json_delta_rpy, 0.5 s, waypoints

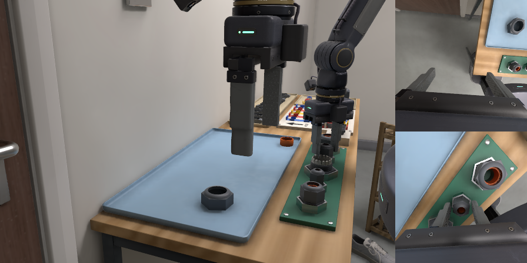R 304 -106 868, 0 -1 -100, -72 -70 1, 44. L 341 413 1051, 0 0 -100, 0 -100 0, 110. Base. Camera 240 806 1164, 39 -88 -28, -91 -41 -1

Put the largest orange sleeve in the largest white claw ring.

{"right": {"position": {"x": 13.9, "y": -15.4, "z": 36.5}, "rotation": {"roll": -0.1, "pitch": 0.0, "yaw": 25.1}}, "left": {"position": {"x": -0.3, "y": 0.1, "z": 0.0}}, "base": {"forward": 0.2, "left": 0.0, "turn_left": 0.0}}
